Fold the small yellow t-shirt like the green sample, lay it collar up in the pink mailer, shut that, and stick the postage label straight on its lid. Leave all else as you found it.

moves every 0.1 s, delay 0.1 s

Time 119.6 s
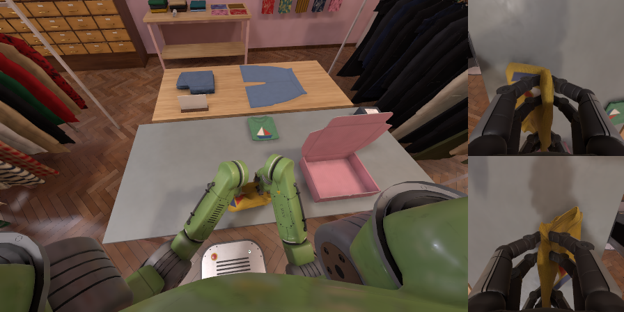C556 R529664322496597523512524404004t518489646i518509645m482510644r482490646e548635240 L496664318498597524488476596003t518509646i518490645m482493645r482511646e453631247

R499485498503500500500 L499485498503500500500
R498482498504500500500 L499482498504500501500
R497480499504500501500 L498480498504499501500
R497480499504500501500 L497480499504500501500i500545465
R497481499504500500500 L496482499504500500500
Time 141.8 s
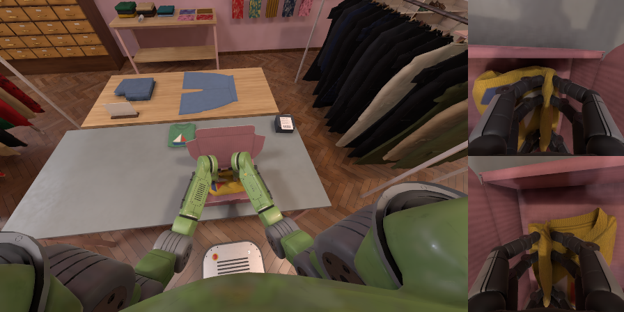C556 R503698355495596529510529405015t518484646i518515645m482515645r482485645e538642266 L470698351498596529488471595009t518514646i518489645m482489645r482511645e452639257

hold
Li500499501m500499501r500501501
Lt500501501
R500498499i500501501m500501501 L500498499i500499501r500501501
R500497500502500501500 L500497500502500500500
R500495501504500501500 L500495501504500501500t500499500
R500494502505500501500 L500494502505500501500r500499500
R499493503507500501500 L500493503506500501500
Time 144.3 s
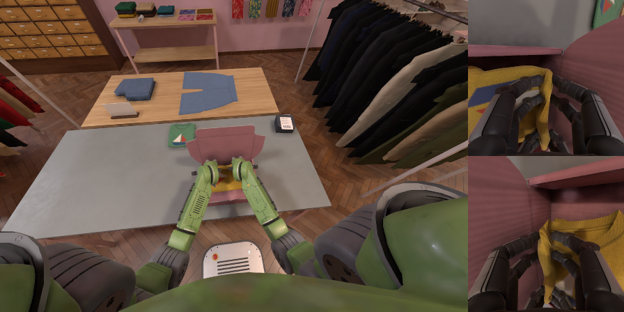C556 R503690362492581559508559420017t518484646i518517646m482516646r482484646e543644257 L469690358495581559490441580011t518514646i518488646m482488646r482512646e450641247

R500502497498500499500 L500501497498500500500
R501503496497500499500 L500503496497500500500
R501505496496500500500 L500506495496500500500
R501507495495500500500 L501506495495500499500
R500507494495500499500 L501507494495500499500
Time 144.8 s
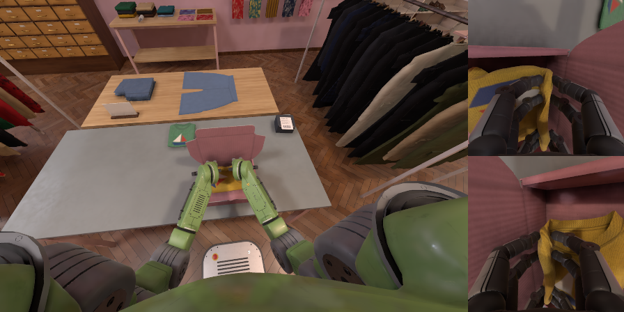C556 R503692361492584554508555417017t518484646i518517646m482516646r482484646e542644257 L469692357495584554490445583011t518514646i518488646m482488646r482512646e450641248

R500507494494500499500 L501507495495500499500
R500507495494500499500 L501507495495500499500
R501507495495500500500 L500507495495500500500
R501506496496500500500 L500507495495500500500
R501505496497500499500 L501505497496500500500
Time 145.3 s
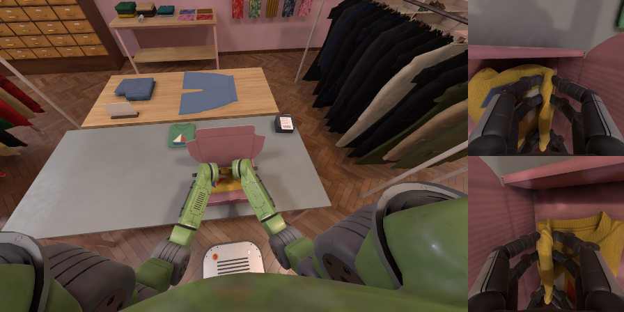C556 R503697358493589546509546412017t518484646i518516646m482516646r482484646e541643260 L470697354496589546489454588011t518514646i518488646m482488646r482512646e451641251

R500502497498500499500 L501502498
hold
L500499499
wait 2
Rt500498500i500501500m500502500r500498500 Lt500502500i500498500m500498500r500503500
Rt500492500i500507500m500507500r500492500 L500499499t500508501i500491501m500490501r500510501
Rt500488500i500512500m500512500r500487500 Lt500514501i500484501m500484501r500516501
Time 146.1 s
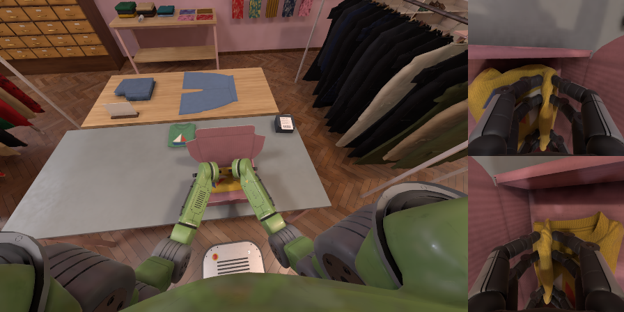C556 R503698357494590543509544411017t518484646i518517646m482516646r482484646e541643261 L470698353496590544489456589011t518515646i518488646m482488646r482512646e451640252

Rt500488500i500512500m500512500r500488500 Lt500513500i500484500m500484500r500515500
hold
hold
Li500498500m500497500
hold
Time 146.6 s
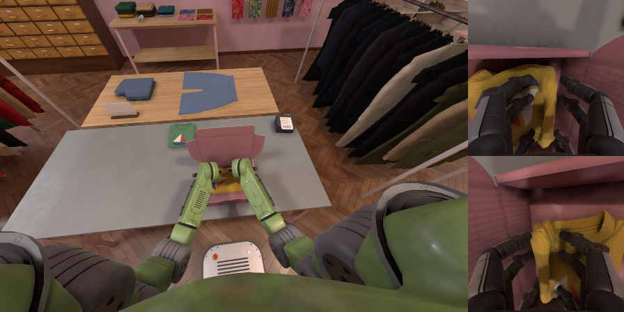C556 R503698357494590543509544411044t518470646i518529647m482529646r482471646e541643261 L470698353496590544489456589043t518530647i518470646m482471646r482529646e451640252

Lm500498501
R500499499m500501500 L500499499
L500498498
R500498498m500502500
Rm500501500
hold
L500499499
R500499499
L500498498
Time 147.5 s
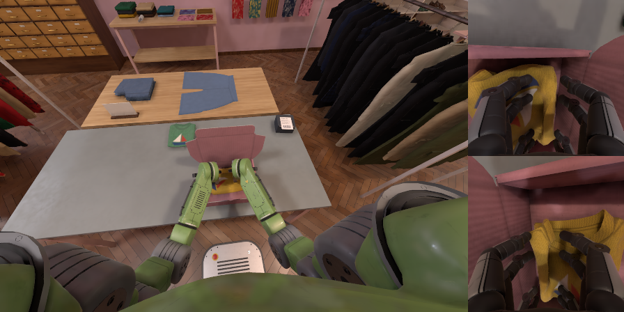C556 R503697357494590543509544411044t518470646i518530647m482530646r482470646e541643260 L470697353496590544489456589044t518530647i518470647m482469647r482530646e451640251

R501498498 Lm500501500
hold
hold
R500499499 L500499499
L500498499
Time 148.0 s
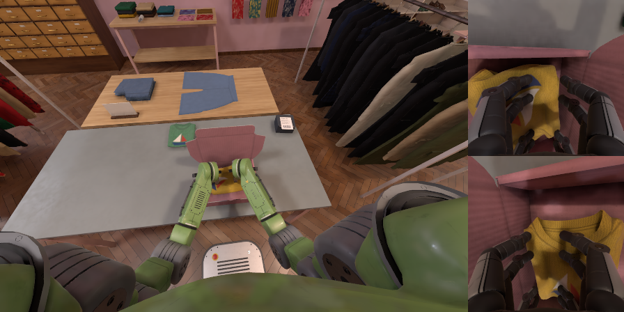C556 R503697357494590543509544411044t518470646i518530647m482530646r482470646e541643260 L470697353496590544489456589044t518530647i518470647m482470647r482530646e451640251

hold
R500499499
hold
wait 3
R500492497 L501492497
R500484495501500501500 L501484495501500500500
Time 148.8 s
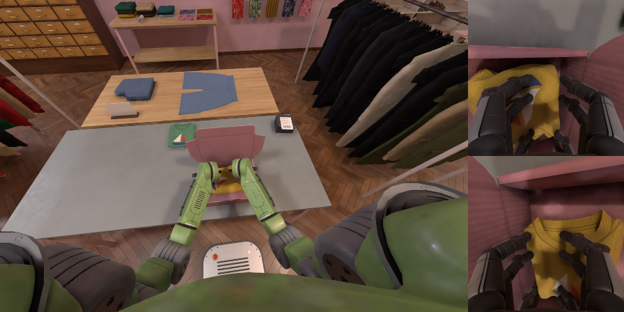C556 R503696357494590543509544411044t518470646i518530647m482530646r482470646e541643260 L470696353496590544489456589044t518530647i518470647m482470647r482530646e451640251

R500478494502500501500 L501479494502500500500
R501475494502500500500 L501476493502500500500
R502475493502500500500 L500475492502500500500
R504476492502500501500 L498476492502500499500
R511478492502500502500 L493477491502500498500
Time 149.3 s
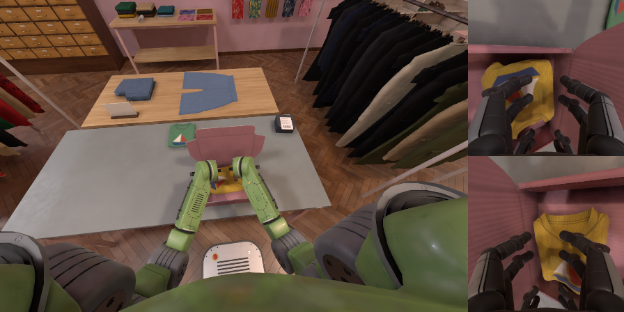C556 R504684354493588546509547412044t518470646i518530647m482530646r482470646e542642257 L470684350496588547489453588044t518530647i518470647m482470647r482530646e450639248

R519480493501500503500 L487479490502500498500
R525481493501500503500 L482481488502500498500
R529483494501500503500 L478483488502500497500
R531485495501500503500 L477485489501500497500
R530487497501500502500 L477486491502500498500
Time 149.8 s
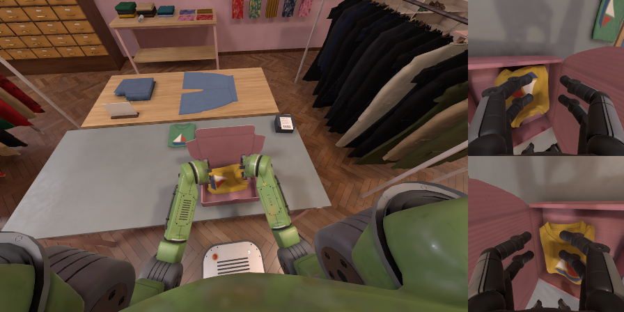C556 R516674350487587549506550413044t518470646i518530647m482530646r482470646e546641250 L461674344501587550487451586044t518530647i518470647m482470647r482530646e448638240

R528488498502501502500 L478488492502499498500
R528489499502501502500 L478490493502499498500
R528490499502500502500 L477490493503500498500
R528491499502500503500 L476491493503500498500
R529492499502501503500 L476491493503499498500
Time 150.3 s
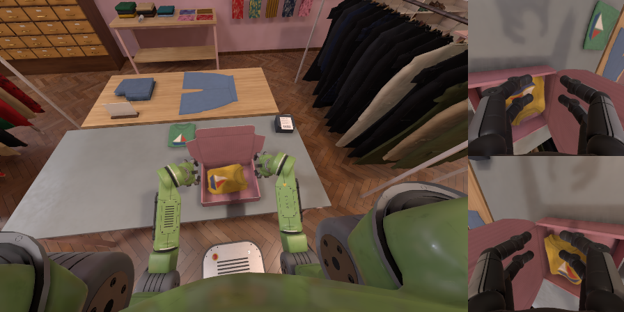C556 R532668350483584551504553415044t518470646i518530647m482530646r482470646e546640245 L449667340505584554484447584044t518530647i518470647m482470647r482530646e447637233

R530493500502501502500 L476492494503499499500
R529494501502501502500 L476494495503499499500
R526496502502501502500 L477496495502500498500
R522497502502500501500 L481498496502500498500
R517498501501500501500e500508506 L485498497e502506502
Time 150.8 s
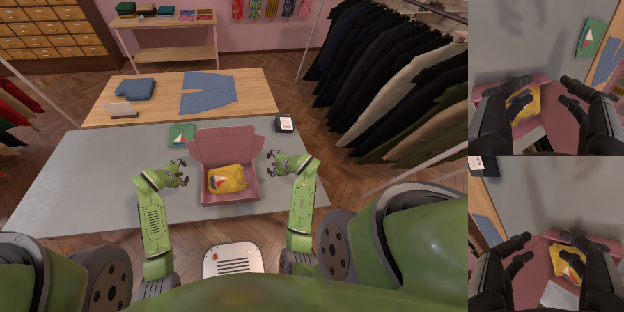C556 R545665351480581555500556417044t518470646i518530647m482530646r482470646e544640245 L437664338507581558482444581044t518530647i518470647m482470647r482530646e450637231

R510498500e501502505 L492499498e500507503
hold
hold
hold
R499490500497500499500t500504500i500495500m500496500r500504500 L500490500498500499500t500495500i500505500m500505500r500495500
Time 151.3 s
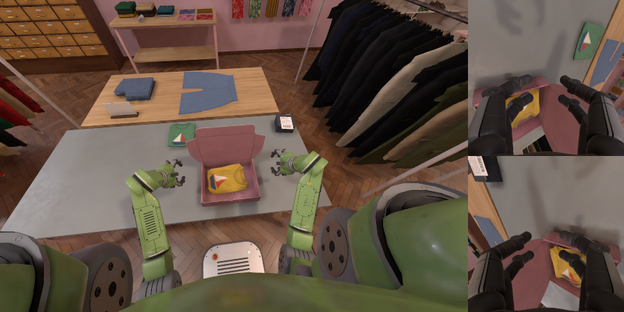C556 R550663351480581555499556417044t518470646i518530647m482530646r482470646e545642248 L433663337508581558481444580044t518530647i518470647m482470647r482530646e450638231

R499480502495499500500 L500481502496501499500t500491498i500513497m500514496r500488497
R499474505493499500500t500504500i500496500m500496500 L500474506494501499500t500498500i500502500m500503500r500499500
R499471508492499500500t500503500i500495499m500495499r500504500 L500470509493501498500t500496499i500506499m500507499r500494499
R497469511491498501500t500510497i500485495m500484496r500515496 L501468511492502497500t500502501i500497502m500496502r500503502
R495469513491498501500t500501500i500497500m500498500r500502500 L502469512491502497500i500498501r500501501
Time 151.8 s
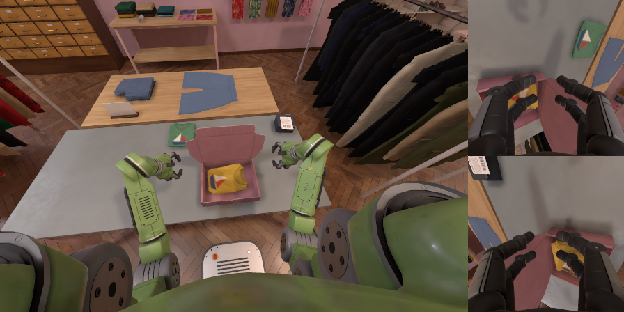C556 R550653353479586547501548412035t518474646i518525646m482526646r482474646e548639260 L433653340510585552481451585032t518524646i518477646m482478646r482524646e447635242

R495470514490498500500i500504501m500503501r500497501 L503470514490502497500
R494474515490498501500 L503474516490502497500i500499500m500498500
R493478516490498501500t500498501r500496501 L504478517490502497500
R492482517489498501500 L505482518490502497500
R489484519487497500500 L508484521488503497500
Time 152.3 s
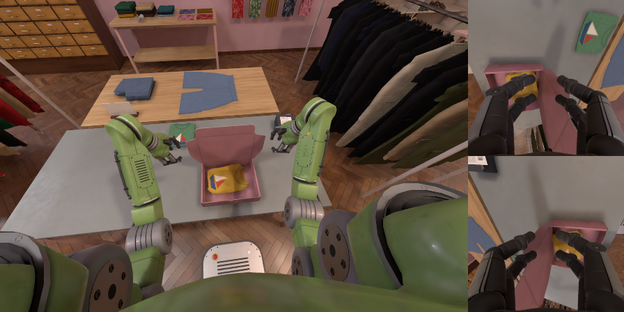C556 R546638362476593527504529404033t518475646i518525646m482524646r482475646e551625280 L435638349517593533482470594034t518525647i518475647m482475647r482525647e441623263

R486487521486496500500 L510486524486504496500
R483491522486497500500 L511490526487504497500
R482494521487498500500 L512493525488503497500
R484496518490498500500 L511495521490502497500
R487498513493498500500 L509497516493502498500
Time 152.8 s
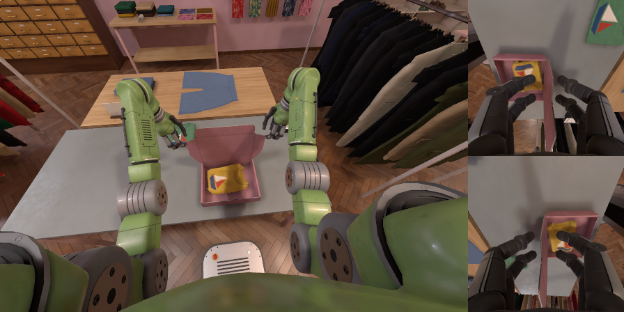C556 R538632373475597501510503401034t518475647i518525646m482525646r482475646e549602299 L441632361524597508487495599034t518525647i518475647m482475647r482525647e439603284

R493499505496499500500 L505498507496501499500
R498498499
hold
hold
R500500499
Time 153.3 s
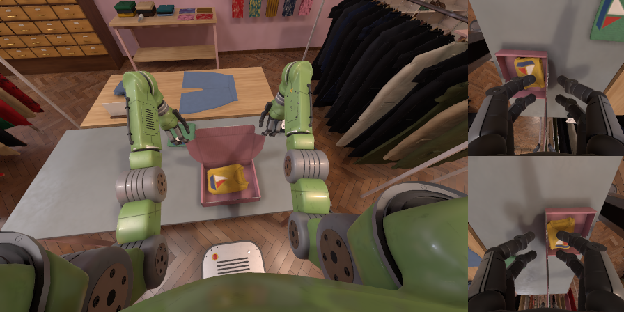C556 R535632375476597495511498401034t518475647i518525646m482525646r482475646e548596305 L443631364526597502489500599034t518525647i518475647m482475647r482525647e439598291

hold
L499501500
L499501500
hold
hold
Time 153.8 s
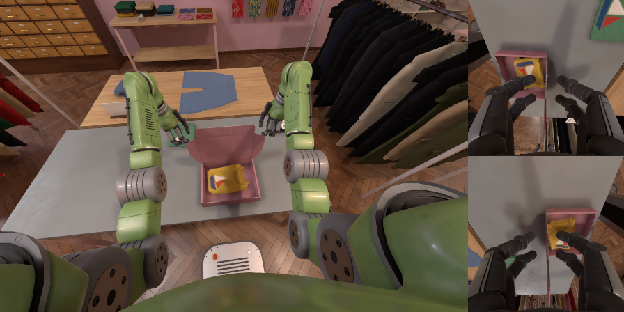C556 R535632375476597496511498401034t518475647i518525646m482525646r482475646e548596305 L443632365526597503489500599034t518525647i518475647m482475647r482525647e439598291

hold
hold
R498505498t500505500i500496500m500496500r500504500 L502506499t500495500i500505500m500505500r500495500
R497512498e499507500 L503512499e502508500
R496518497t500505500i500496500m500496500r500504500e498508497 L504517499t500495500i500505500m500505500r500495500e503508499
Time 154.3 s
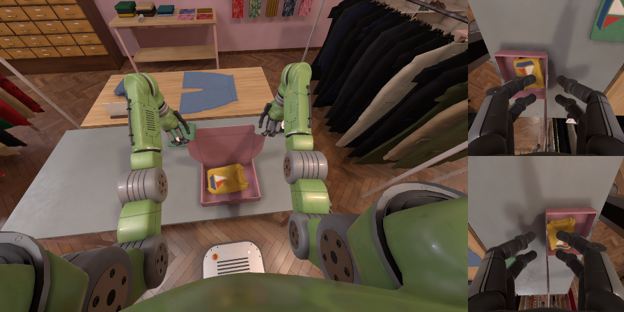C556 R535634375475597495511498401030t518477647i518524646m482523646r482477646e548597305 L444634365526597503489500599030t518523647i518477647m482477647r482523647e439599291

R495520497t500503500i500496500m500496500r500504500e498510496 L505519499t500497499i500505499m500505499r500495499e503508497
R494520497t500503499i500496499m500496499r500505499e499506499 L506521499t500488496i500517494m500517494r500483494e503511498
R494520497t500511496i500485495m500485495r500516495 L506521499t500497499i500504499m500505499r500496499
R495518497t500501500i500499500m500499500r500501500 L505518499t500492498i500511496m500512496r500489496
R496514497t500506498i500491497m500491497r500509497 L503514499t500505502i500492503m500492503r500508503
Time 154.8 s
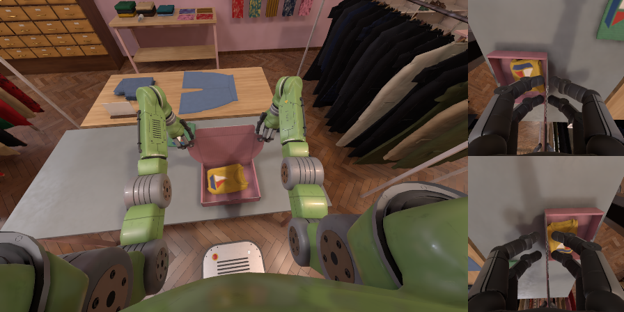C556 R532645375476597495511498401011t518487644i518513644m482513644r482488644e546602302 L446645365526597502489501599009t518514644i518489644m482489644r482511644e440604290

R498507498t500495502i500506503m500506503r500493503 L502507499
R499502498e500508503 Lm500491503r500508503e500500501
hold
hold
Rt500502500i500498500m500498500r500503500 Lt500498500i500502500m500502500r500498500
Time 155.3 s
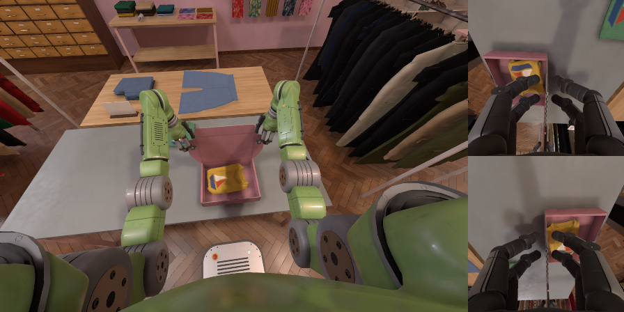C556 R531647374475597496511498401018t518483646i518517646m482517646r482483647e546606302 L447647365526597503489500599019t518518646i518482646m482482646r482517646e441606289

Rt500504500i500495500m500495500r500505500 Lt500496500i500504500m500505500r500496500
Rr500505500 Li500505500
Rt500504500i500495500m500495500r500505500 Lt500496500i500505500m500505500r500496500
Rt501500500i500499499m500499499r500502499 Lt500496500i500504500m500504500r500496500
Rt500507497i500489495m500489495r500512495 Lt500493498i500511496m500511496r500489496
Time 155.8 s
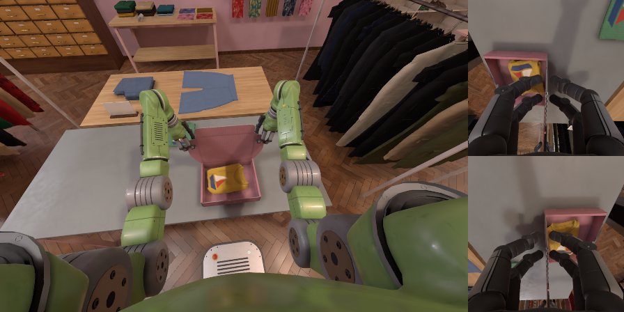C556 R531647374475597496511498401009t518487646i518512647m482512647r482488647e546606302 L447647365526597503489500599010t518513646i518487646m482487647r482513646e441606289

Rt500501500i500498500m500499500r500501500 Lt500499500i500502500m500502500r500499500
Rt500504499i500494498m500494498r500506498 Lt500495498i500508497m500509497r500492497
Rt500509496i500485493m500485493r500516492 Lt500492497i500512495m500513495r500488495
Rt500516491i500476486m500475486r500525485
Rt500513493i500481489m500480489r500521488 Lt500494497i500508496m500509495r500490495
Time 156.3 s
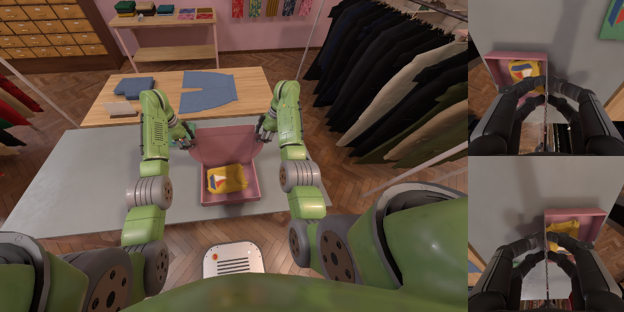C556 R531647374475597496511498401000t518491645i518507644m482507645r482492645e546606302 L447647365526597503489500599000t518509645i518493645m482493645r482508645e441606289

Rt500510495i500484491m500483491r500519490 Lt500496498i500505498m500506497r500493497
Rt500509496i500485493m500484492r500517492 Lt500498499i500503499m500504498r500495498
Ri500486493 Li500502499m500504499r500497499
Rt500509496m500485492
Rt500508496i500487493m500486493r500516492
Ri500488494r500515492 Lt500498499m500504498
Rt500507497m500487494r500515493
Ri500489495r500514493 L500499498t500499499m500503498
Rm500488494
Lt500497499i500503499m500505498r500496498
Rt500506497i500490495m500489495r500513494 Lt500495498i500506497m500507497r500493497
Rr500512494 L500499498t500494498i500508496m500509496r500490496
R500499498500501500500i500491496 L500499498500498500500r500491496
R501499497500504501500 L500498497500495500500t500495498i500507497
R501499496500508501500 L500498496501492500500t500496498i500506498m500507497r500493497
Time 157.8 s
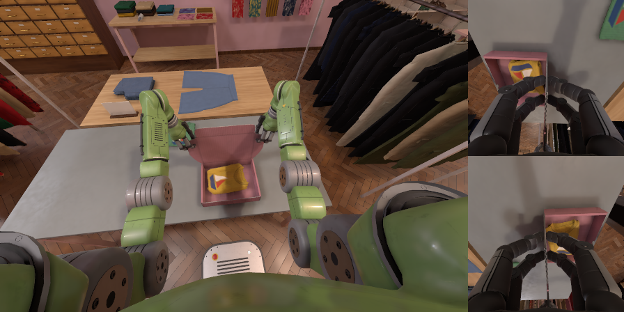C556 R531647374475597496510498401000t518492645i518506644m482507645r482493645e546606302 L447647365526597503488500599000t518508645i518493645m482493645r482507645e441606289

R500499495501511501500 L500499495501490499500i500505498r500494497
R500499494501512501500 L501499494500488499500t500497499m500506498r500495498
R500499494500513501500 L501499494500487499500i500503499
R500499495500514501500 L501499495501486498500m500507497
R500499495500514501500m500487494r500512494 L501500495501485498500i500502499m500507497r500496498
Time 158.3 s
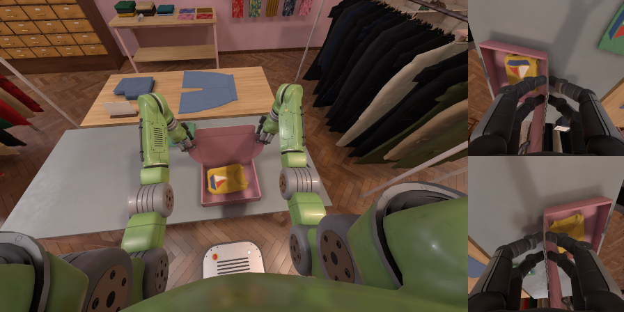C556 R531647373473596502490499400000t518491645i518506644m482507645r482493645e547610298 L448646363526596509468500595000t518510646i518494645m482492646r482507645e441610285

R499499495500515501500 L502499495500485499500t500497498i500501499m500506497r500498499
R499499494500515502500t500509496i500491496m500485493r500512494 L503499495500486499500t500497499i500499500m500506498r500499500
R498499494500514502500i500492496m500485492 L503500495501486498500r500501500
R498499494501514501500t500510496 L503500495501486498500t500493497i500504498m500510495r500497499
R497499494501515501500 L503500494500486499500t500491496i500506497m500512494r500496498
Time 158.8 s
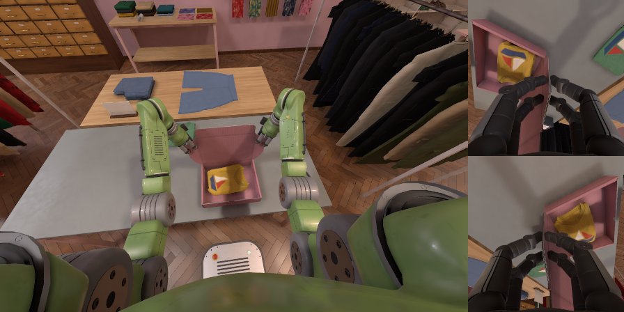C556 R531647371473596509464499407000t518490645i518504644m482508645r482494645e546616293 L448646362525595517444499583002t518512646i518494644m482490646r482507645e442616280

R497499495501515502500 L504500495500485499500i500506498m500511495r500494497
R497499495500514502500 L504500496501485498500m500511495r500493497
R496499495501514502500 L504499496501486498500t501491496i500506498m500513494r500492496
R496499495501514502500 L504499496501486499500
R496499495501513502500 L505500496501487499500r500493497
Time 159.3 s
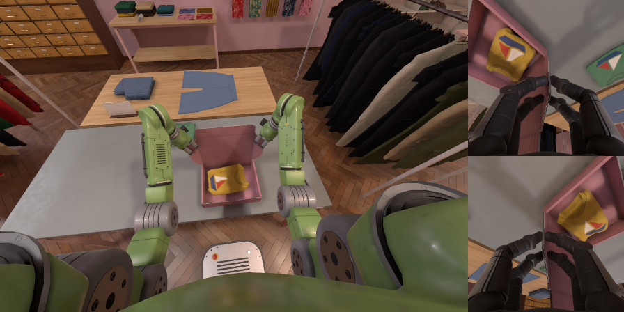C556 R530647369475595518441500420000t518490645i518504644m482508645r482494645e546621288 L449646360521595525424500565000t518511646i518496644m482491646r482506644e444621275

R496499496501511501500 L505500497501489499500
R497499497501509501500 L504499498501491499500
R497499498500506501500 L503499498501494499500
hold
hold
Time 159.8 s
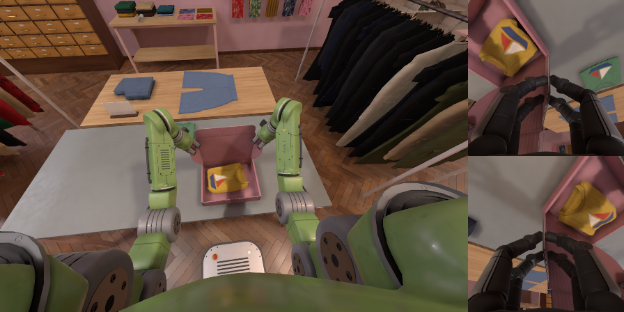C556 R529647368478595523427500432000t518491645i518505644m482508645r482493645e545624285 L451646359516594529414499550000t519511646i518496644m482491646r482506644e445624272

R499499498501500501500 L501500499500500499500
hold
Rt500509496i500493497
R498499499500501501500 L502499499500499500500
R498499498500504501500 L503499498501496500500
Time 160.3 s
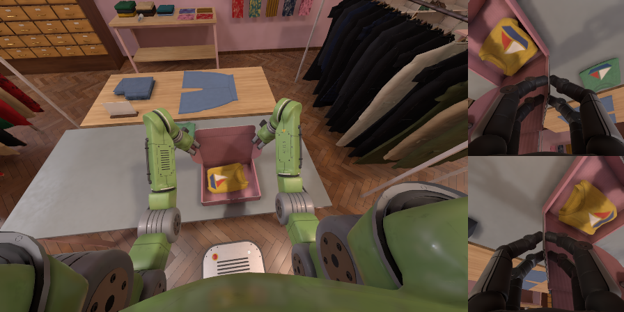C556 R529647367478595524426500433000t518491645i518505644m482508645r482493645e545625284 L451647359516594530413500549000t519511646i518496644m482491646r482506644e445624272

R497499497501508501500 L504499498501492499500
R496499496502510501500 L504500498501490499500t500492497i500505498m500511495r500493497
R496499496502512501500 L505499497501488499500
R495499496501513501500 L505499497502487499500
R495499497501514501500 L506500498502486499500
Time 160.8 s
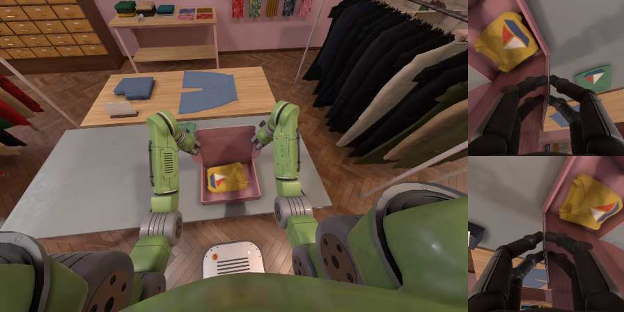C556 R528647367482594529416500445000t518491645i518505644m482508645r482493645e544627282 L452646358512594533406500535000t519511646i518496644m482491646r482506645e447625270

R494499497502514501500 L506500498501486499500
R494499497502514501500 L506500498501486500500i500504498m500510495r500494497
R494499497502514501500 L506500499502486500500t500493497
R494499498502514500500 L506499499502486500500m500509496
R494499498502514500500 L506499499502486499500
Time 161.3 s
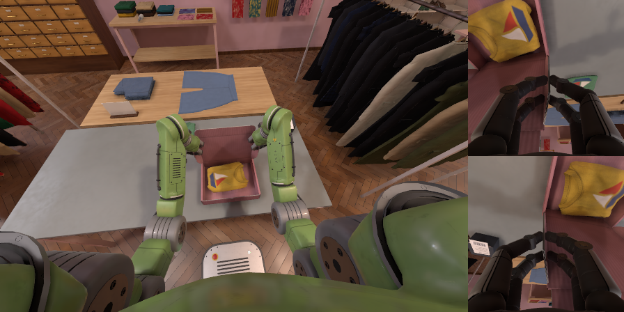C556 R526647366489593535405501469000t518491645i518505644m482507645r482493645e542630279 L454647358503593538400499509000t519511646i518496644m482492646r482507645e449628268

R494499498502514501500 L506499499501486499500
R494499498502514501500 L506500499501486500500t500492497i501505498m500509496r501492497
R495498498502514500500 L506499500502486500500
R494499499502514500500 L506499500502486500500
R494499499502513500500 L506499500501486500500
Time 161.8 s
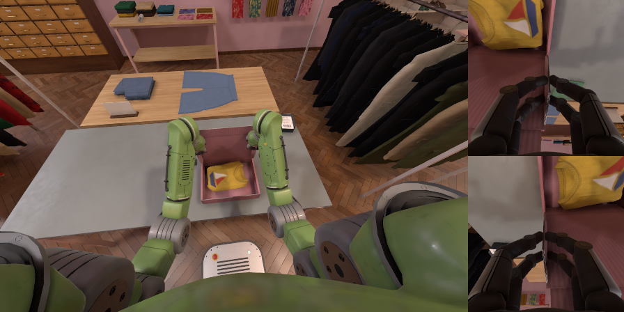C556 R524647365499592539400501496000t518491645i518505644m482507645r482493645e539631278 L456647358493592540402500482000t519510646i518496644m482492645r482507645e452629268

R495499499502512499500 L506500501501487501500
R495499499501511500500 L505500501501490501500t500494497i501504498m501507496r501494497
R496499500501509500500 L504499500501492500500i501503499m501506497r501495498
R496498500501506500500 L503499500501494500500t500494498i501503499r501495498
R497498499 L502499499m501506497r501493497
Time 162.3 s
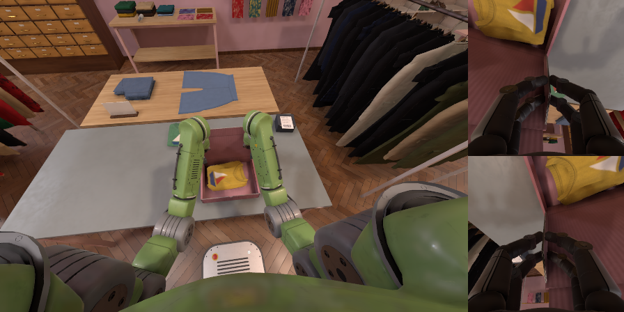C556 R522647365508592539401501517000t518491645i518505644m482507644r482493645e537631278 L458647359484591539408499462000t519510646i518496644m482493645r482508645e454629269

Lt500493497i501505498m501508497r501491496
R499499499501500500500 Li501505498m501507497r501491496
R499499499 Lt500494497i501503498m501505497r501494497
Ri500494498r500514493 Lt500495498i501503499m501504498r501495498
Li501502499m501504498r501495498
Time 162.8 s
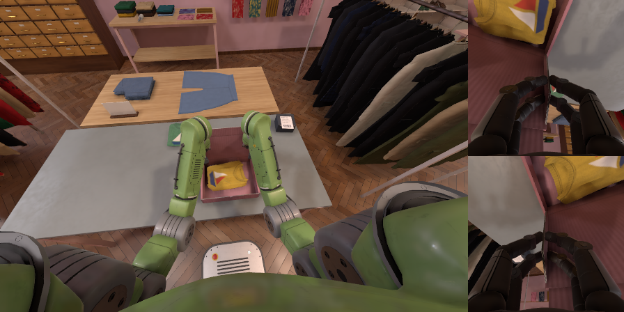C556 R522647365509591540402501520000t518491645i518505644m482507644r482493645e536631278 L458647359482590539409500458000t518510646i518495644m482493645r482508645e455629269

Lt500494498i501504499m501506498r501492497
Li501504498r501492496
Rt500508497i500494498m500488494r500512494 Lm501505498r501493497
R499499499500499500500t500503499i500497499m500494498r500506498 L501499499500502500500t500498499i500502499m500502499r500497499
R500499499500497500500t500499500i500501500m500501500r500499500 L500499499500504500500t500501500i500499500m500499500r500501500
R501499498501496500500t500499500 L500499498500505500500i500499500r500501500
R501498498501495500500t500499500i500502500m500502500r500499500 L499499498500505500500t500501500i500498500m500498500r500502500
R501499498500495500500t500499499i500503500m500502499r500498499 L499500498500505500500t500501499i500497500m500497499r500502499
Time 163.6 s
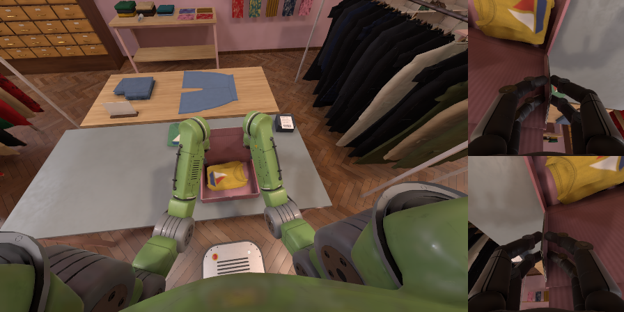C556 R522647365507591541401501516002t518488645i518506644m482508645r482491646e537631278 L458647358484591539407500463003t518513647i518495644m482492646r482510646e454629269

R501499498500495500500t500498499i500504500m500504499r500497499 L499499498500505500500t500503499i500495500m500496499r500504499
R502499499500495500500t500490500i500513501m500512501r500487500 L499499498500504500500t500509499i500487501m500488500r500510500
R502499499500496500500t500482500i500519502m500518502r500482501 L499499498500504500500t500516499i500481502m500483501r500515501
R502499498500496500500t500477500i500522502m500520502r500480501 L498499498500505500500t500521499i500478503m500480502r500519502
R502499498500495500500t501480499m500516501 L498499498500505500500t500518499i500484502r500514501
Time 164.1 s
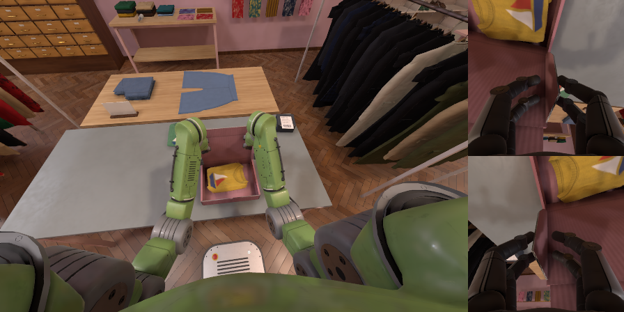C556 R523647365504591541400501508025t518476646i518517645m482518645r482480646e538632277 L457647358487591540405500470025t518524646i518483645m482482645r482519646e453629268

R501499499500495500500t501487499 L498500498500504500500t500512499m500490501
R502499499500496500500t500502500m500504500 L498500498500504500500t500500501m500496500
R502500499500496500500t500508501 L498500498500505500500t500493501
R502500498500495500500t500509501 L498499498500505500500t500492501
R502499498500495500500t500505501 L499499498500504500500t500495500
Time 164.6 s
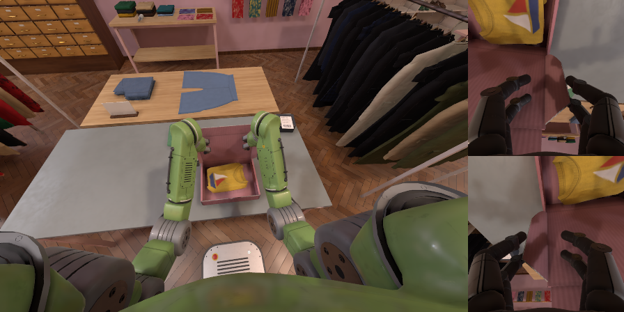C556 R524647365500591541400501498053t519464646i518532646m482533646r482467646e539632277 L456647357491591541402500480053t518537646i518468647m482467647r482533647e452630267

R502499498500496500500 L499499498500504500500
R501499499500497500500 L498499498500503500500t500499500
R501499499 L499499499
hold
hold
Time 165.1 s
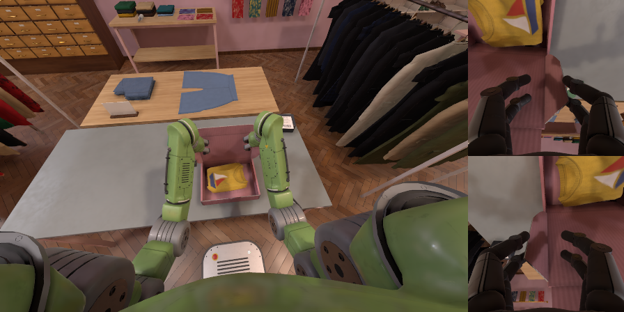C556 R524647365497591541400501492050t519467647i518532646m482533646r482467646e540632276 L456647357493591542401500485050t518533646i518468647m482467647r482533647e451630266

R502495498 L499495497
R503491497 L497491495
R504487495 L496487494
R505485494 L495485493
R507483493502497499500 L495485491502502500500
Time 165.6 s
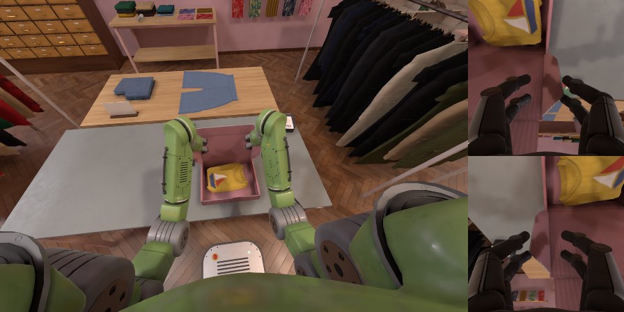C556 R526644364497591541400501492050t519467647i518532646m482533646r482467646e540631276 L455643356493591542401500485050t518533646i518468647m482467647r482533647e451629266

R507483492503494499500 L494485490503503500500
R507483491504492499500 L494485489504503500500
R507483490504492499500 L494486489504503500500
R507483490504492499500 L495487489504503500500
R507483491504493499500 L494488489503503499500
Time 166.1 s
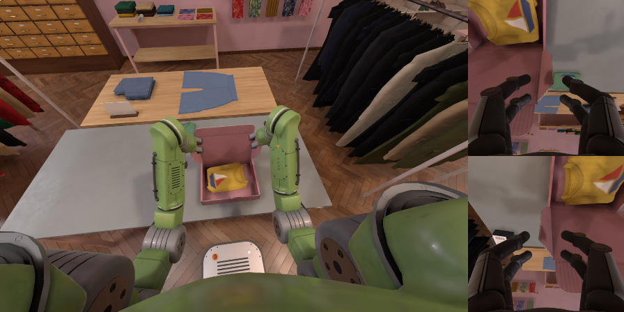C556 R530634360494589546402503480050t519467647i518532646m482533646r482467646e542629274 L452635351496588548400501490050t518533646i518468647m482467647r482533647e449628262

R506485491503493499500 L494489489503503499500
R505486491503493499500 L495490489503503500500
R505488491503494499500 L496493490503502500500
R504491492502496499500 L497494492502502500500
R502495496501498499500 L498497495501501500500
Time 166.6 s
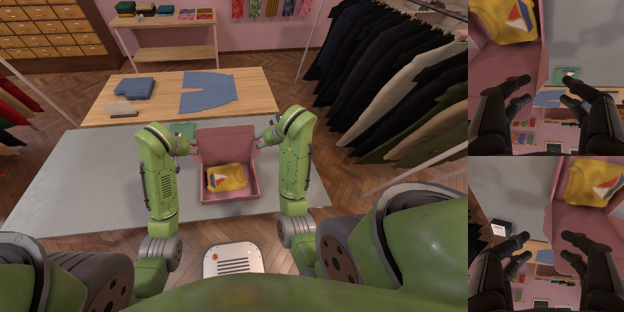C556 R533626355489586550405507468050t519467647i518532646m482533646r482467646e544627270 L449630346499585553400502495050t518533646i518468647m482467647r482533647e448629257

hold
hold
hold
L500499499
R500499498
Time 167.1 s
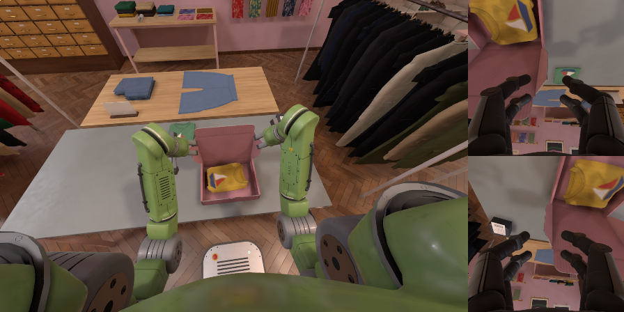C556 R533626355489586551406507467050t519467647i518532646m482533646r482467646e544627270 L449629345500585553400502496050t518533646i518468647m482467647r482533647e448629256

hold
R500499498
hold
hold
R498496499500497499500t500503500i500498500m500498500r500502500 L498499499500503501500t500498500i500503500m500503500r500497500
R496492499500494497500t500509500i500492500m500492500r500508500 L496499498499506502500t500495500i500505500m500505500r500495500
